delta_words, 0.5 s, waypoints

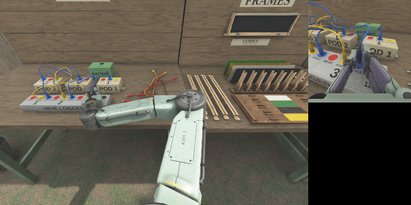R -316 416 574, -33 17 93, 94 -2 34, 11. Base. Head 0 40. Camera 503, 0 64 77, 100 0 0

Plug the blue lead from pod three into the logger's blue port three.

R down 17 away 1 tipnear 2 tipright 1 close 11 B500500500
